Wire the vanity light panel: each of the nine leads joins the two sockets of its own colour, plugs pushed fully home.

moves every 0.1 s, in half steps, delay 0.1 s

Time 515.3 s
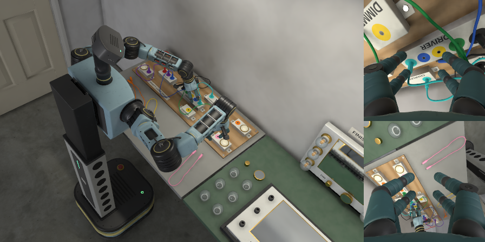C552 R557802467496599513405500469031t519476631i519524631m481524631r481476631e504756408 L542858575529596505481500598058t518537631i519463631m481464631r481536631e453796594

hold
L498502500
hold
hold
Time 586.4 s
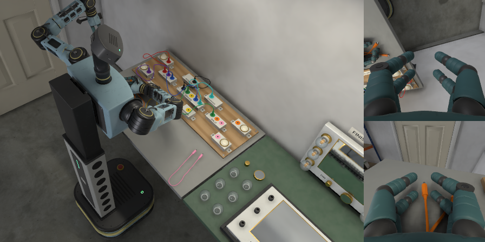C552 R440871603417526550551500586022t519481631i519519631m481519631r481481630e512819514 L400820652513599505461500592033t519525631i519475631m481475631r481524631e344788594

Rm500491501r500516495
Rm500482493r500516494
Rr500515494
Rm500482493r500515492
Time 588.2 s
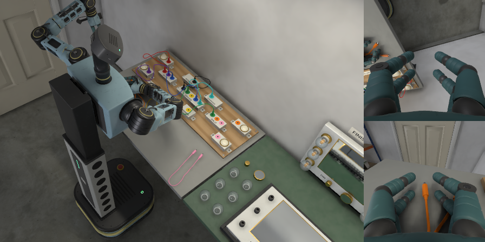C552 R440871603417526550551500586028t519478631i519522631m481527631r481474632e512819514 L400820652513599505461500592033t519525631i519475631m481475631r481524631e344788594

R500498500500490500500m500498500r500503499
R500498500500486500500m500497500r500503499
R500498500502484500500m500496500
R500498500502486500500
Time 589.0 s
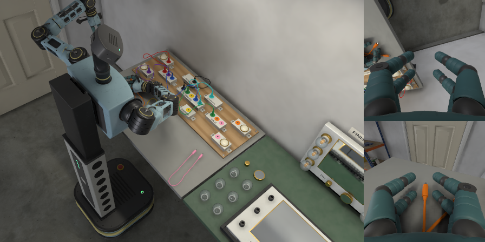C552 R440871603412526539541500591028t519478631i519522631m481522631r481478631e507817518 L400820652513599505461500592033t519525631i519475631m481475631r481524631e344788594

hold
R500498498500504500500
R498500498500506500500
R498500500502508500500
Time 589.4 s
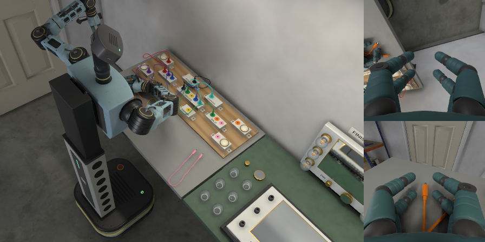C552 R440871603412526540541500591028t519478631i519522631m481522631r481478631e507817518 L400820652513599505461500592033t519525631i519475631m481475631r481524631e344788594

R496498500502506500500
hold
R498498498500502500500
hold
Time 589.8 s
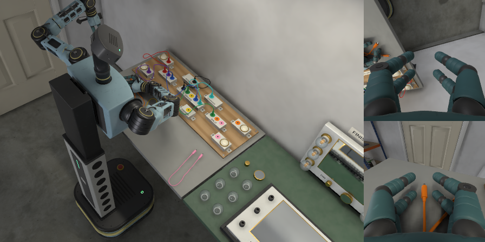C552 R440870604413525543544500590028t519478631i519522631m481522631r481478631e508818517 L400820652513599505461500592033t519525631i519475631m481475631r481524631e344788594

hold
hold
hold
Rm500490500r500510500
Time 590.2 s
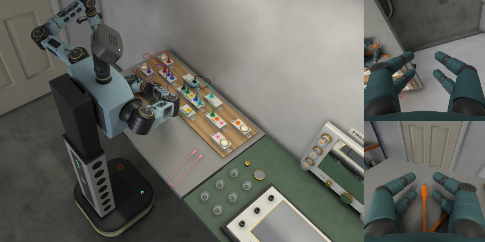C552 R440871604414525543545500589028t519478631i519522631m481522631r481478631e508818517 L400820652513599505461500592033t519525631i519475631m481475631r481524631e344788594

Rm500483495r500517495
Rm500483494r500517495
Rm500483493r500517493
Rm500483492r500517492
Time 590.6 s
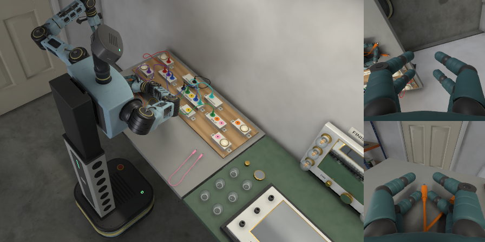C552 R440871604414525543545500589028t519478631i519522631m481512629r481488629e508818517 L400820652513599505461500592033t519525631i519475631m481475631r481524631e344788594

Rm500483492
hold
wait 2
R502490496500504500500
R504478494500508500500
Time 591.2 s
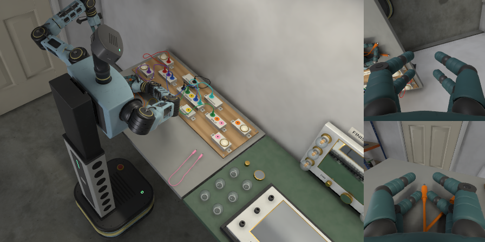C552 R440871604414525543545500589028t519478631i519522631m481511629r481489629e508818517 L400820652513599505461500592033t519525631i519475631m481475631r481524631e344788594

R508456492500514502500
R510434486502520502500
R514410478502526502500
R520392470502532502500
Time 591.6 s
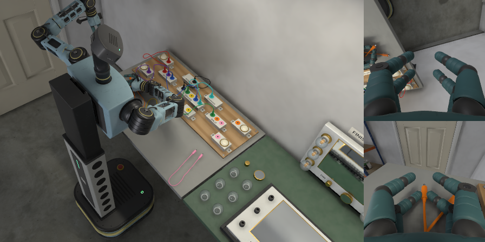C552 R441865603417525550551500586028t519478631i519522631m481511629r481489629e515815514 L400820652513599505461500592033t519525631i519475631m481475631r481524631e344788594

R524384460502536502500
R525382452502536502500
R527382446502536502500
R529384444502536502500
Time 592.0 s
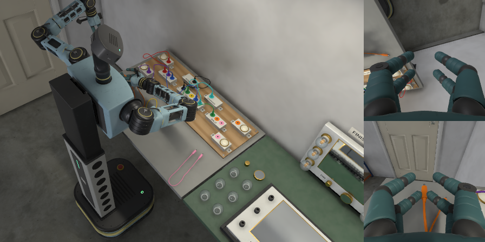C552 R445846598429525566568500573028t519478631i519522631m481511629r481489629e529809504 L400820652513599505461500592033t519525631i519475631m481475631r481524631e344788594

R529384442502536502500
R527384444500536502500
R525382448500534500500
R523380454498532500500
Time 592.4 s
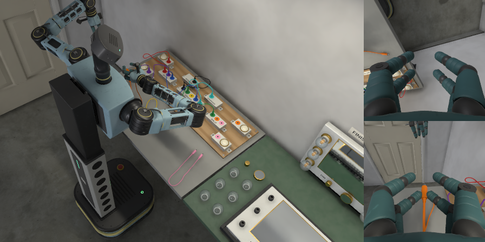C552 R451823588447524581584500554028t519478631i519522631m481511629r481489629e538803492 L400820652513599505461500592033t519525631i519475631m481475631r481524631e344788594

R522376462496530498500e518422502
R518374470492528496500
R512372480488524494500
R508370488484522494500e492374526
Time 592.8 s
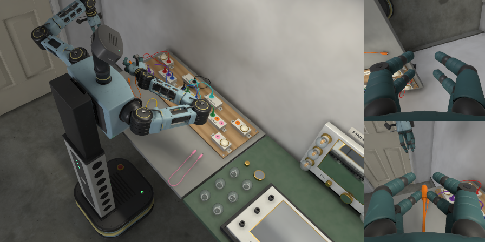C552 R455805582461527588592500540028t519478631i519522631m481511629r481489629e541793492 L400820652513599505461500592033t519525631i519475631m481475631r481524631e344788594

R504370498482520494500e480370526
R502368504480518494500e468370522
R500368510478516494500e460380520
R498366512476514494500e452390519
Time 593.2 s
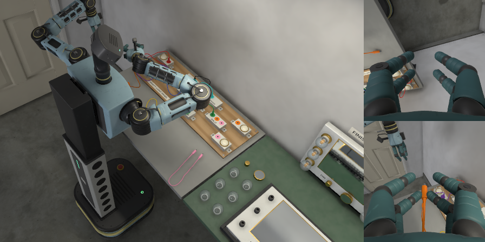C552 R457783582474537589596500529028t519478631i519522631m481511629r481489629e538771496 L400820652513599505461500592033t519525631i519475631m481475631r481524631e344788594

R500368512474512494500e448404519
R506370506474514494500e444414517
R522376494472516494500e450424507
R538388478472518496500e458434494
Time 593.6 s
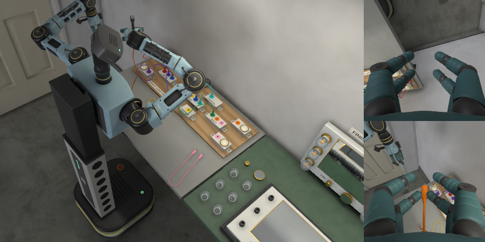C552 R458761584483552584598500520028t519478631i519522631m481511629r481489629e530754499 L400820652513599505461500592033t519525631i519475631m481475631r481524631e344788594

R559418453476518498500
R577450433480518498500
R591478419484518498500
R597496415484518498500
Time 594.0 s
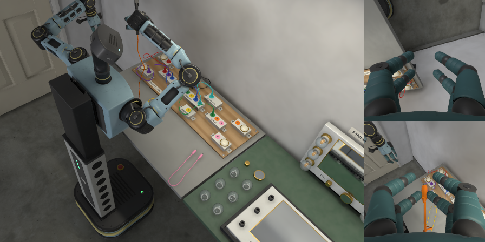C552 R467746578492564576599500510028t519478631i519522631m481511629r481489629e526745495 L400820652513599505461500592033t519525631i519475631m481475631r481524631e344788594

R599506413486516498500
R597508415486516500500e541520426
R597514415484516500500
R597522417484518500500
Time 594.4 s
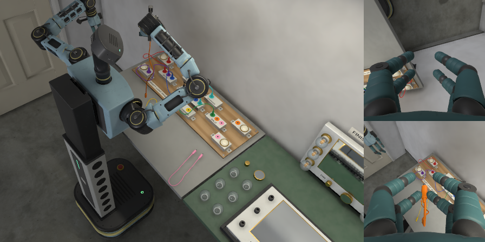C552 R483745564499570571600500501028t519478631i519522631m481511629r481489629e534748484 L400820652513599505461500592033t519525631i519475631m481475631r481524631e344788594

R589546425482516500500
R579572437480516500500
R563596449478512502500
R554608457478510502500
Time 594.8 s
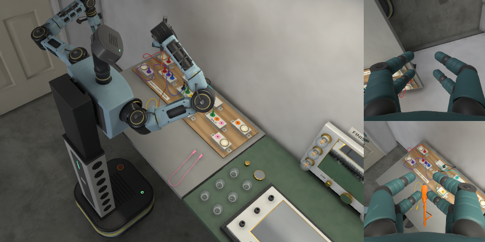C552 R499752551505577564600501492028t519478631i519522631m481511629r481489629e540754471 L400820652513599505461500592033t519525631i519475631m481475631r481524631e344788594

R553604449480506502500
R561594437482506500500
R569578423484504500500
R573568415486504502500e493550394
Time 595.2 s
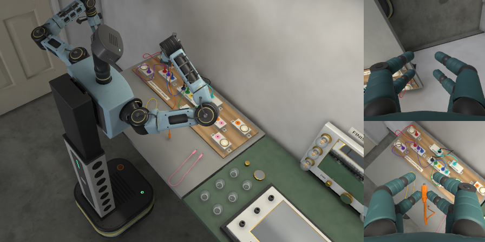C552 R509770543507583555599500487028t519478631i519522631m481511629r481489629e544764461 L400820652513599505461500592033t519525631i519475631m481475631r481524631e344788594

R575558411486504502500
R577554409488504502500
R579552411488502502500
R581552413486502502500
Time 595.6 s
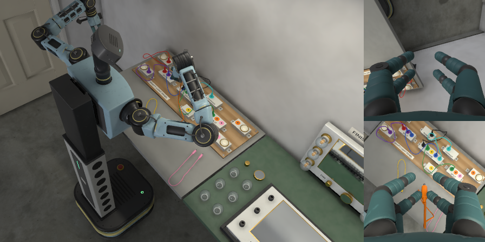C552 R524782526507588548599501485028t519478631i519522631m481511629r481489629e540775436 L400820652513599505461500592033t519525631i519475631m481475631r481524631e344788594

R583556421484502502500
R587562431482504502500
R591570447480504502500
R596576465476504502500
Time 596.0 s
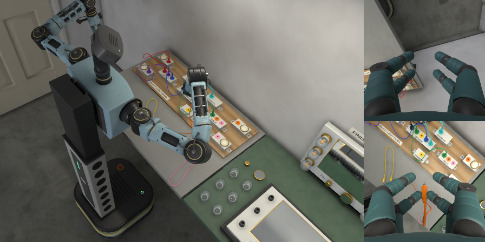C552 R536791515505591541599501484028t519478631i519522631m481511629r481489629e534779426 L400820652513599505461500592033t519525631i519475631m481475631r481524631e344788594

R596584487472504502500
R596588507470504504500
R592590527468504504500
R586590541468504504500e551518591
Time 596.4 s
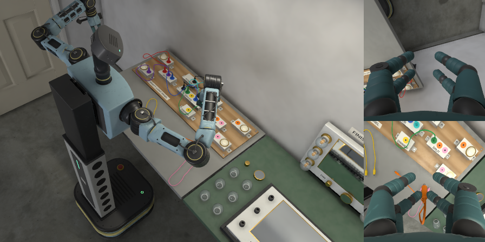C552 R553805511503596527598502482028t519478631i519522631m481511629r481489629e535781427 L400820652513599505461500592033t519525631i519475631m481475631r481524631e344788594

R581590557466502502500e549518605
R573590567468502502500e545516623
R561588579468502502500
R549584589470502502500
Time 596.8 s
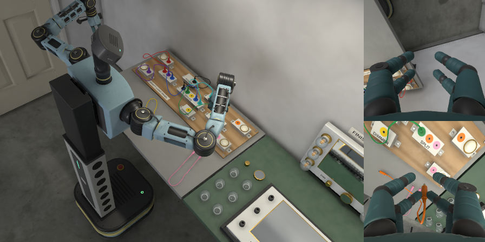C552 R569823520499600505598502480028t519478631i519522631m481511629r481489629e545786450 L400820652513599506461500592033t519525631i519475631m481475631r481524631e344788594

R537580602472500502500
R525580606474500502500
R517580600476500500500
R511580586478500500500
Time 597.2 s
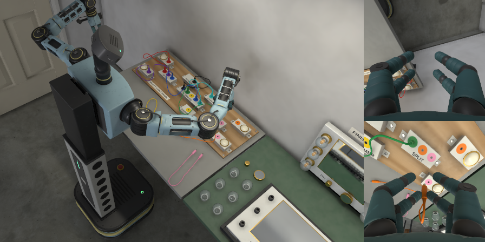C552 R576837536495599488598503479028t519478631i519522631m481511629r481489629e546789477 L400820652513599506461500592033t519525631i519475631m481475631r481524631e344788594

R507576560480500500500
R502568536484500500500
R500552518488500498500
R498534508492498498500
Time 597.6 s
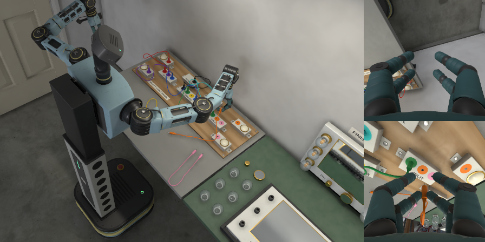C552 R577849545493597477598502479028t519478631i519522631m481511629r481489629e541792492 L400820652513599505461500592033t519525631i519475631m481475631r481524631e344788594

hold
R498506500
hold
R498500498
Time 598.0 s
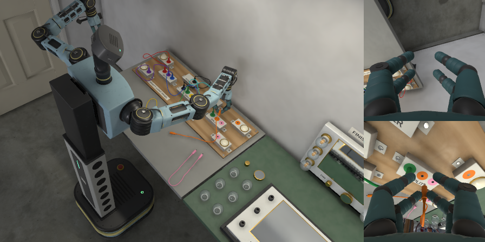C552 R577853546494596473598501480028t519478631i519522631m481511629r481489629e538794497 L400820652513599505461500592033t519525631i519475631m481475631r481524631e344788594

hold
hold
R498508498
R496518498
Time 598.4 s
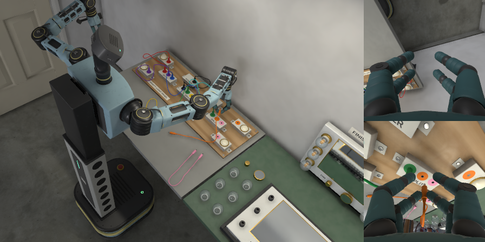C552 R577853546494596473598500480028t519478631i519522631m481511629r481489629e538794497 L400820652513599505461500592033t519525631i519475631m481475631r481524631e344788594

R494524498
R494526498
R494522498
R496518496
